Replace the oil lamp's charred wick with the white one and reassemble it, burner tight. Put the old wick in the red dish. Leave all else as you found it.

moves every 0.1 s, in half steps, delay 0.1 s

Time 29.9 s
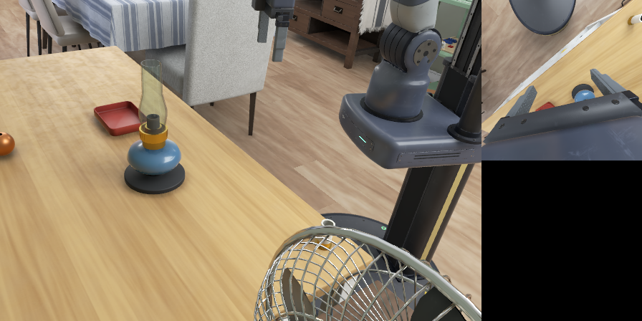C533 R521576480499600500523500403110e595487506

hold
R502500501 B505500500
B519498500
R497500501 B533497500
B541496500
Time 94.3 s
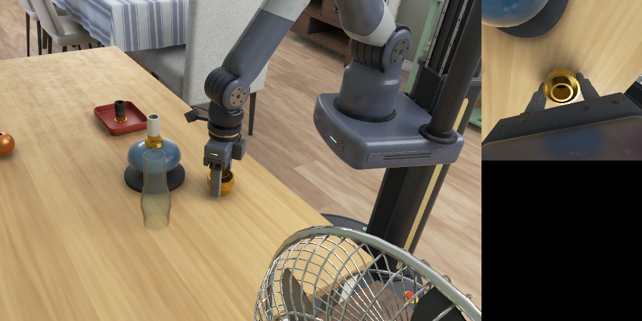C533 R500640443499600500527500596058e539511471

R495412501
R484400504
R471398508
R458402512
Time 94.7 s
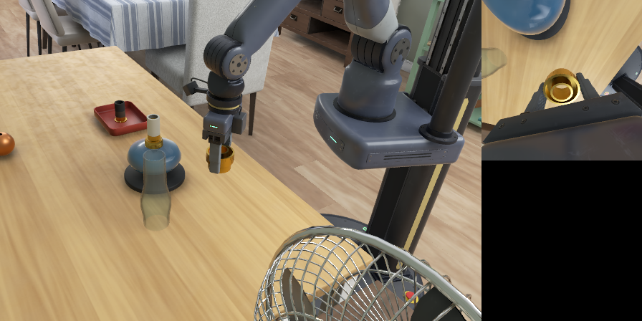C533 R498621443499600500527500596058e547502479

R448410513
R434418516
R426428518
R415442521
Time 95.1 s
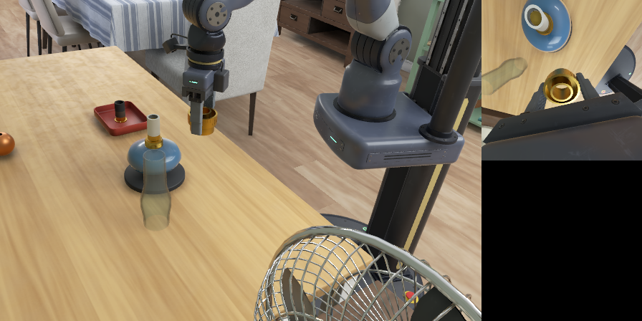C533 R485602446500600500528500596058e547501483

R409458522500500500500
R418482520
R434504516
R462518509
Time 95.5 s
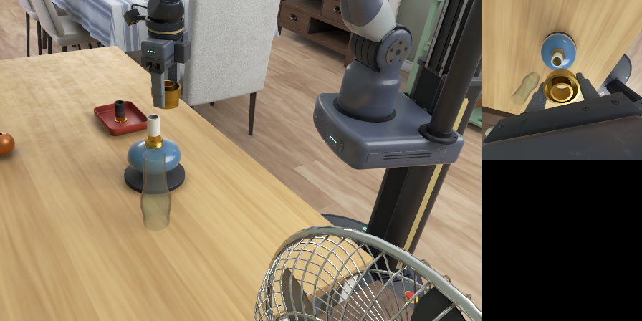C533 R467595450500600500528500596058e536508484

R482520506
R496518502
R502514501
R503510502
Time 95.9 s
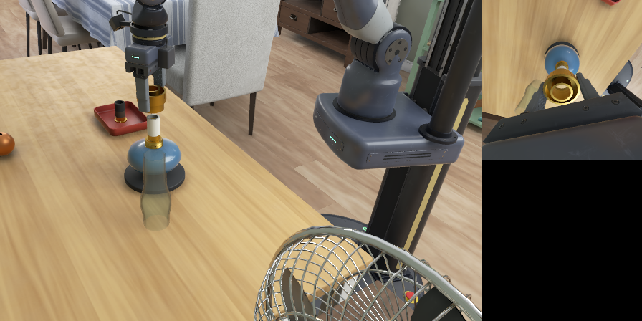C533 R463600451500600500528500596058e534510483

R502506501
R502504501
hold
hold
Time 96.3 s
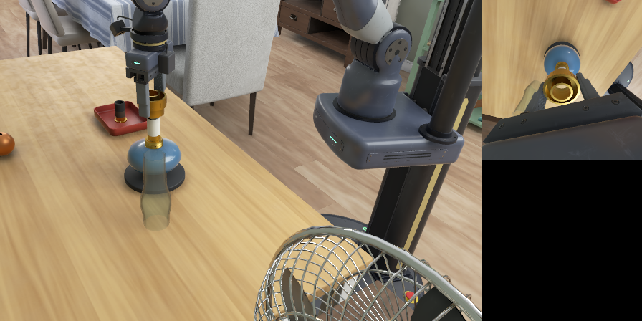C533 R463602451500600500528500596058e533511483

hold
R503500502
R503502502
R503504502
R503506502
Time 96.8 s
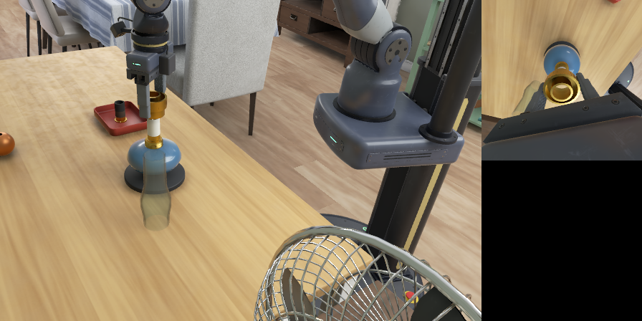C533 R463602451500600500527500596058e533511483

R502508501
R502508501
R501508503
R501508503
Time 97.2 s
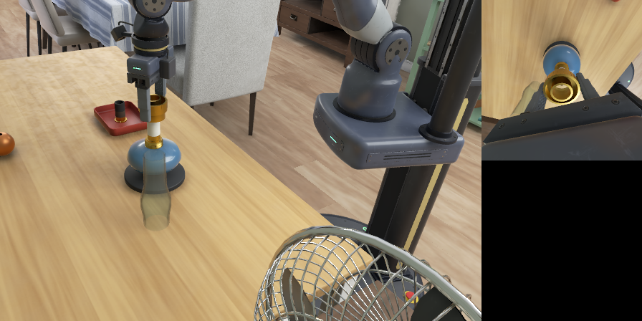C533 R463605451500600500527500596058e533511483

R502508501
R502508501
R502510501
R501510503
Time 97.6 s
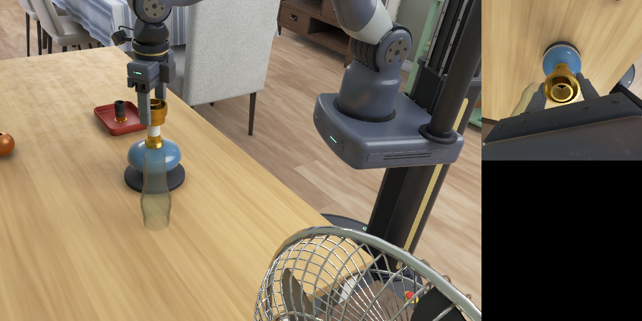C533 R463607451500600500527500596058e532512482

R501508503
R503506502
R503508502
R502498501
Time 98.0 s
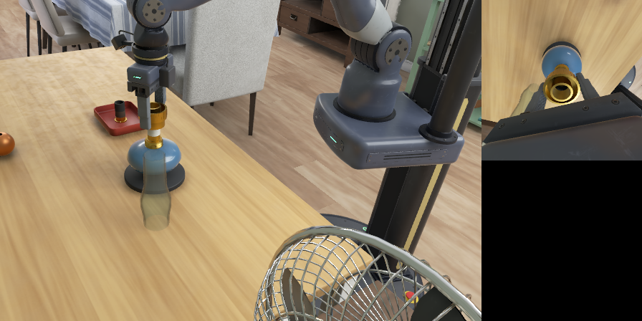C533 R463608451499600500528500596058e532513482

hold
hold
hold
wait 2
R503500502
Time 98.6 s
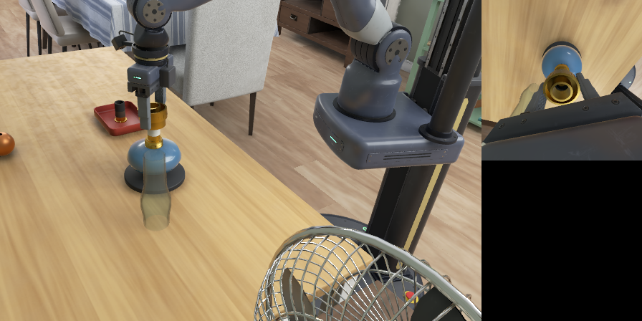C533 R463609451500600500527500596058e532513482

R503502502
hold
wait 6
R501500503
R501504503
